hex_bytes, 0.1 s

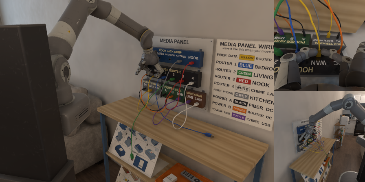R 100 355 1317, 21 94 28, -72 -4 69, 9, tips 0 -18 158, 30 124 157, 0 15 161, -30 126 155. Base. Camera 582, -1 33 95, 100 3 0

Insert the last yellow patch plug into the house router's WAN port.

8027F980A800800800E4F8007F180080080080080081E801800800800800800800
